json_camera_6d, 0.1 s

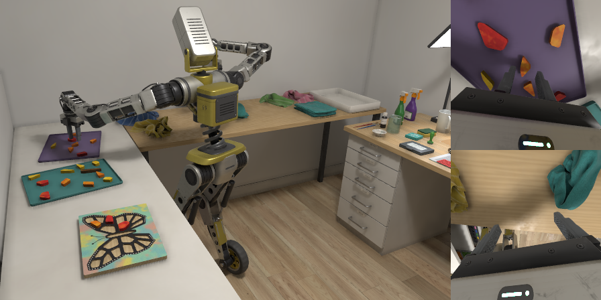R -77 -397 2178, -1 92 39, 70 -27 66, 110. L -758 -63 1899, -2 92 40, 90 18 -39, 42. Base. Camera 750, 1 -92 -39
{"right": {"position": [-0.077, -0.397, 2.178], "rotation": [-0.715, -0.285, 0.639, 0.699, -0.272, 0.661], "gripper": 0.110}, "left": {"position": [-0.758, -0.063, 1.899], "rotation": [0.426, -0.353, 0.833, 0.905, 0.183, -0.385], "gripper": 0.042}, "base": [0.000, 0.000, 0.000]}

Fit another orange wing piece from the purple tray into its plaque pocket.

{"right": {"position": [-0.077, -0.397, 2.178], "rotation": [-0.715, -0.284, 0.639, 0.699, -0.272, 0.661], "gripper": 0.110}, "left": {"position": [-0.759, -0.060, 1.900], "rotation": [0.423, -0.354, 0.834, 0.906, 0.185, -0.381], "gripper": 0.042}, "base": [0.000, 0.000, 0.000]}
